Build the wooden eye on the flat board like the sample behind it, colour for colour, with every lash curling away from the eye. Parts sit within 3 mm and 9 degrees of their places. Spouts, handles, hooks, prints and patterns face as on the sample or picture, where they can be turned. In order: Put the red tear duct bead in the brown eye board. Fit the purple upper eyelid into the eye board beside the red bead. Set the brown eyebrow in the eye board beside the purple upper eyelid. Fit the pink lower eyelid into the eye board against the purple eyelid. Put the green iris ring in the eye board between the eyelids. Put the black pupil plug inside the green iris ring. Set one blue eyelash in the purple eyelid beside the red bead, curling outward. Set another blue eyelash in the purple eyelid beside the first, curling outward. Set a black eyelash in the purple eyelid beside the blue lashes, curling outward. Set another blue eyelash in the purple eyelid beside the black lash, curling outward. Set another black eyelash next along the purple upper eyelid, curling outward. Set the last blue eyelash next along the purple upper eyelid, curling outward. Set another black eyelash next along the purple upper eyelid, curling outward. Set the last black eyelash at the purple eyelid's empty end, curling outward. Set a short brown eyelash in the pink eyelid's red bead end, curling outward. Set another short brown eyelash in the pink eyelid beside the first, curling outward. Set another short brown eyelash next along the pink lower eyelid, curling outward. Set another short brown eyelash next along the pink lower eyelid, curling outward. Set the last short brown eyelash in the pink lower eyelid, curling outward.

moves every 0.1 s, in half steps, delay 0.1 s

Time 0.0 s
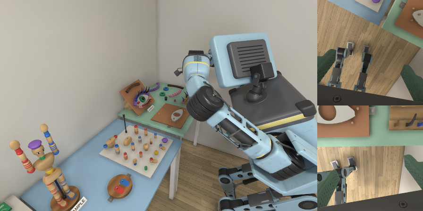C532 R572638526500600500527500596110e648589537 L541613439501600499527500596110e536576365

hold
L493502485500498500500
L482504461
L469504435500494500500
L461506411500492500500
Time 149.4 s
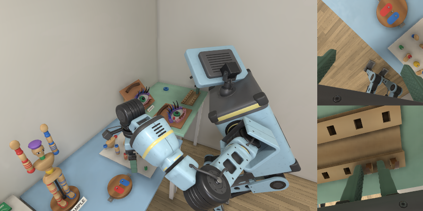C532 R593687597500600500547500588024e660641560 L474631353500600500492500600110e528610310

hold
hold
hold
R498496499
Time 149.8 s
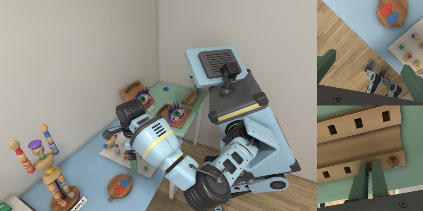C532 R593686596500600501547499588008e661642560 L474631353500600500492500600110e528610310

R498474499500498500500
R497452495500492500500
R487442475498474499500
R475444454498452499500
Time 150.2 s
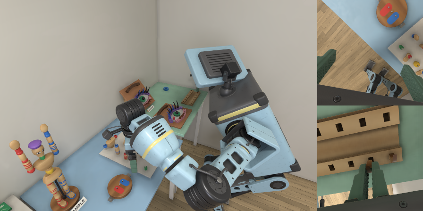C532 R592678594500600500538500592008e659641561 L474631353500600500492500600110e528610310

R466462436500430500500
R460480424500418500500
R457494418500414500500e486486510
R457500418500414500500
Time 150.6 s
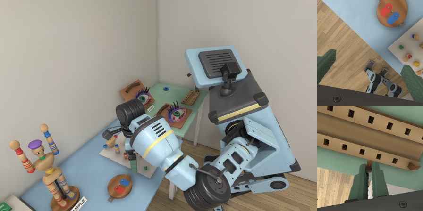C532 R584672578500600501480499598008e656639563 L474631353500600500492500600110e528610310

R457502418500414500500
R457502418500412500500
R457502418498412499500
R457502418498414499500
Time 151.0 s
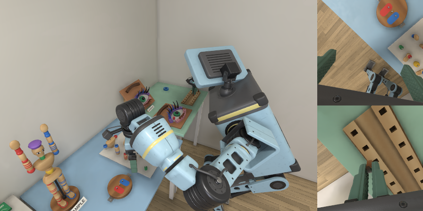C532 R575673560500600501424499565008e649635567 L474631353500600500492500600110e528610310

R457502418500414500500
R457502418500414500500
R457502418500414500500
R457502418500412500500
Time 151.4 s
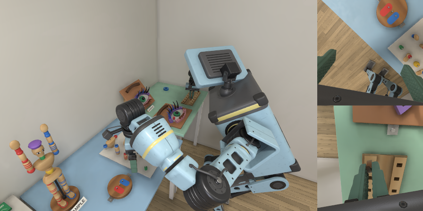C532 R565673542500600501400500504008e636628571 L474631353500600500492500600110e528610310

R457502418497412501500
R459502419497414501500e414462505
R459504419500414500500e405464500
R457506418500414500500e398462491
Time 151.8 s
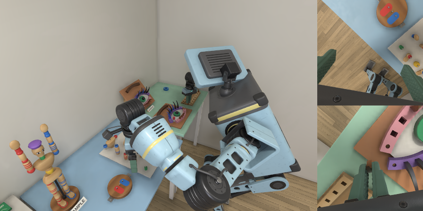C532 R557674526500600500415500448008e622621573 L474631353500600500492500600110e528610310

R460510424500420500500e403470487
R465514434500430500500
R474520451497448501500
R484524472497468501500
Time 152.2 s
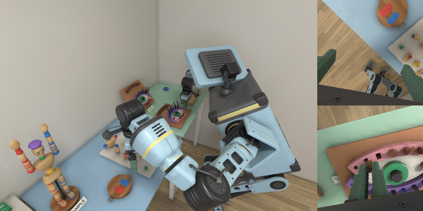C532 R549676510500600500457500410008e600614570 L474631353500600500492500600110e528610310

R493516489
R499506497500498500500
hold
hold
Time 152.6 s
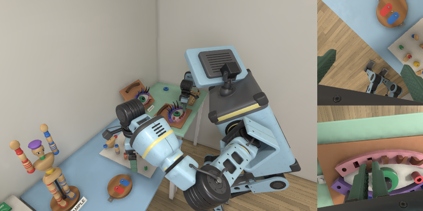C532 R548679508500600499466499406008e595614569 L474631353500600500492500600110e528610310

hold
R502502501
R504504499
R503508499
R500510500
R500512500
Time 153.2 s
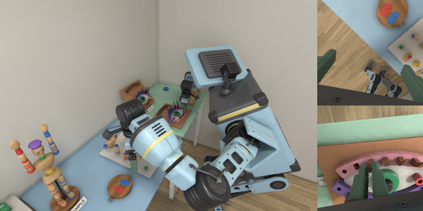C532 R549680508500600499466499406008e595614569 L474631353500600500492500600110e528610310

R500512500
R500512500
R502512501
R502514501
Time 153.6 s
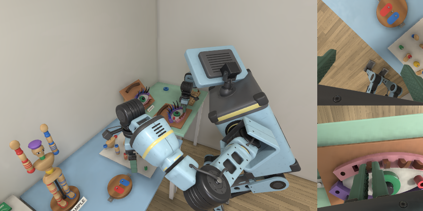C532 R548683508500600499466499406008e595615569 L474631353500600500492500600110e528610310

R502514501
R502514501
R500500500
hold
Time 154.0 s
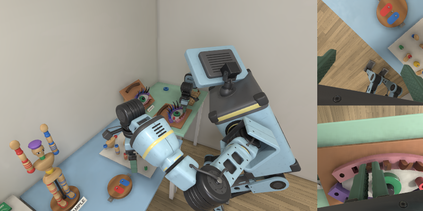C532 R548684508500600500466499406008e595615569 L474631353500600500492500600110e528610310

hold
hold
hold
hold
R502500501500500500510
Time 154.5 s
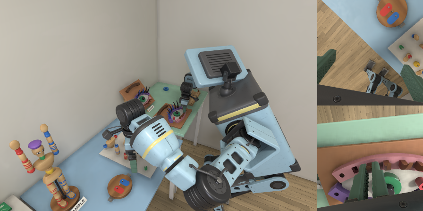C532 R548684508500600499466499406008e595615569 L474631353500600500492500600110e528610310

R502500501500498500504
R502488501
R500462500500500500500
R502440507500508500500
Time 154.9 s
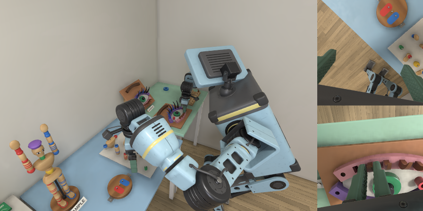C532 R549680508500600499466499406012e596614569 L474631353500600500492500600110e528610310

R510430520500520500500
R522436541500540500512
R535456566500564500500
R542478583500580500500
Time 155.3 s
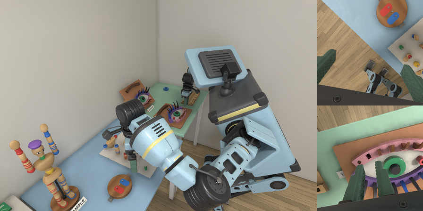C532 R553667517499600499439499420024e609612571 L474631353500600500492500600110e528610310

R546494591500586500500
R545502593500588500500
R546506591501588498500
R548508592501588498500
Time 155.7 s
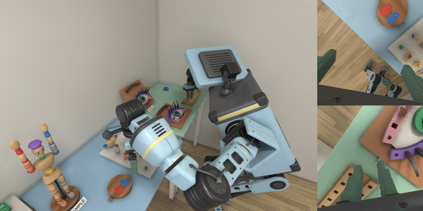C532 R562666534499600499406499467024e626621572 L474631353500600500492500600110e528610310

R547508594501588498500
R547506594501590498500e571544482
R545506593502590501500e562530478
R547506594503588499500e556528478
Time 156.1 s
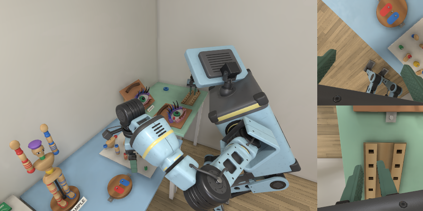C532 R573668557499600500409499541024e647634568 L474631353500600500492500600110e528610310

R548506592501588498500
R546506591500588500500
R545506593502588501500
R545506593501588498500e525504487
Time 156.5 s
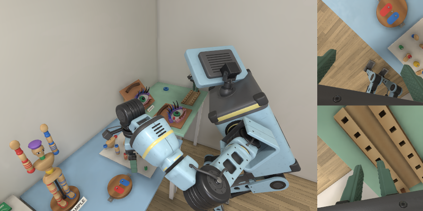C532 R584669577499600500454500589024e655640563 L474631353500600500492500600110e528610310

R546508591501588498500e518494491
R546512591503586499500e515496492
R546522591503586499500e510500495
R539538578500576500500e508500496
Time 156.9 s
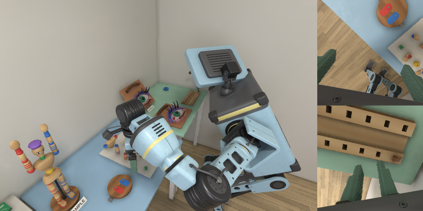C532 R594672597500600500520500598024e659639562 L474631353500600500492500600110e528610310

R527556557500554500500e506506496
R515564537503532499500e506506496
R505556516503514499500
R501540503
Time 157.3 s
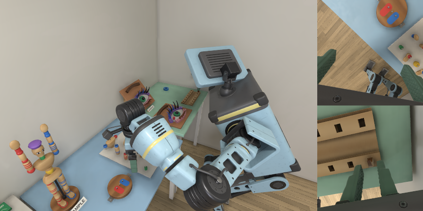C532 R598684606501600500547500589024e660640561 L474631353500600500492500600110e528610310

R500518500
hold
hold
R499500497499500502500
R499500497499500502476
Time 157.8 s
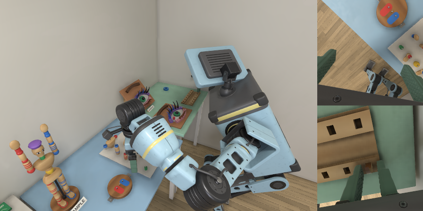C532 R598687606501600500546499589024e660641561 L474631353500600500492500600110e528610310

hold
hold
hold
R498494499
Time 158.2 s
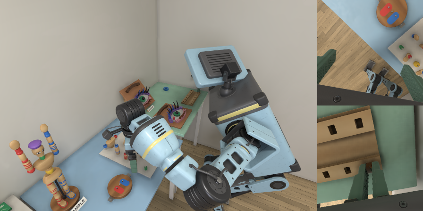C532 R598687605500600500546500589008e660641561 L474631353500600500492500600110e528610310

R498472499500498500500
R497448495500492500500
R487440475501472498500
R475446449501446498500
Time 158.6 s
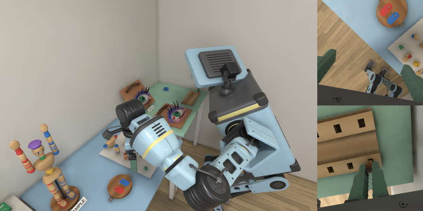C532 R597679604500600500542500591008e659640561 L474631353500600500492500600110e528610310

R464464431500426500500
R459482421500416500500
R456494418500412500500e492490506
R456500418498410499500e491484508
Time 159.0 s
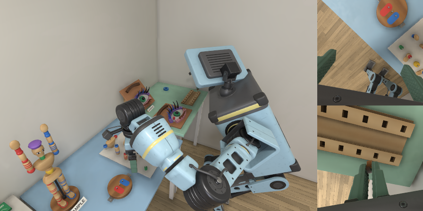C532 R590672591500600501494499600008e658640562 L474631353500600500492500600110e528610310

R456502418498410499500
R456504416500410500500
R456502416500410500500
R456502418498410499500
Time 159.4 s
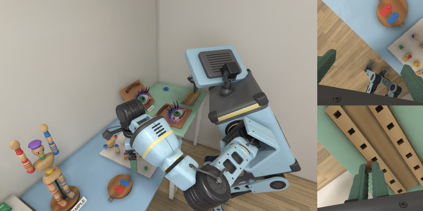C532 R580673570500600501426499567008e653636565 L474631353500600500492500600110e528610310

R456502418498410499500
R456502418499410502500
R456502416499410502500
R456502416500410500500
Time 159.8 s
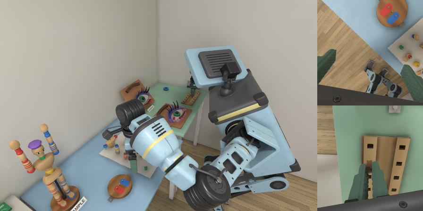C532 R570673552499600500400499504008e642631569 L474631353500600500492500600110e528610310

R456502416500410500500
R454502417498412499500
R454502417498412499500
R456504418500412500500e406464505
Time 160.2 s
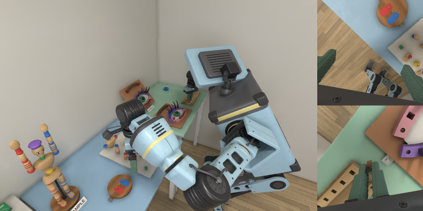C532 R560674533500600500420500440008e624621573 L474631353500600500492500600110e528610310

R459510421499416502500e406476496
R463516429497424501500
R475522449500444500500
R484524472500466500500
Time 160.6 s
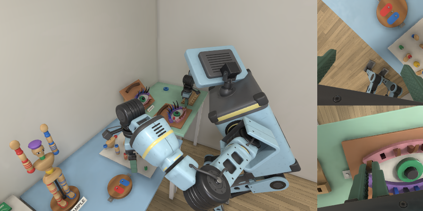C532 R552676517500600500469500405008e605616571 L474631353500600500492500600110e528610310

R494516487
hold
R500500500500500500500
hold
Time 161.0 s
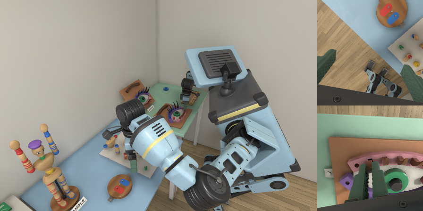C532 R551679514500600499479499402008e603616571 L474631353500600500492500600110e528610310

hold
R499502502
R497504501
R498508499
R500510500
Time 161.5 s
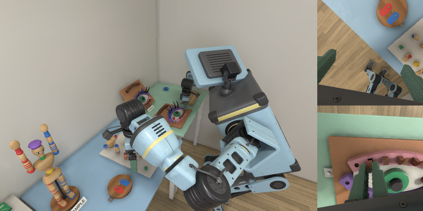C532 R550680514500600500479500402008e602617571 L474631353500600500492500600110e528610310

R500512500
R500512500
R500510500
R500512500
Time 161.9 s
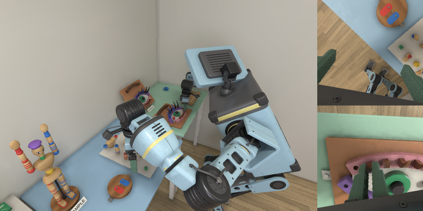C532 R550682514500600499479500402008e602617571 L474631353500600500492500600110e528610310

R500514500
R500514500
R500512500
hold
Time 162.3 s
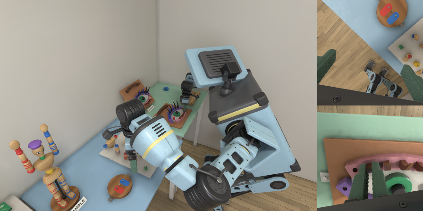C532 R550684514500600500479500402008e602618571 L474631353500600500492500600110e528610310

R500500500
hold
hold
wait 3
R500500500500500500510
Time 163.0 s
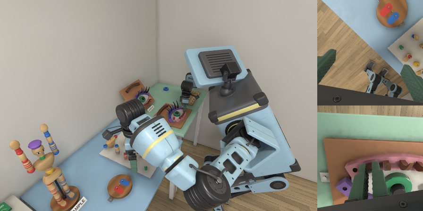C532 R550684514500600500479500402008e602618571 L474631353500600500492500600110e528610310

R500500500500500500504
R500484500
R499456502
R499428516
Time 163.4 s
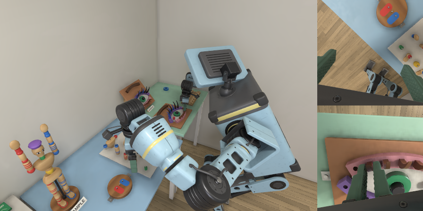C532 R550681514500600500479500402012e602617571 L474631353500600500492500600110e528610310

R497410541
R494410568500500500540
R491420590500500500540
R491434602500500500540
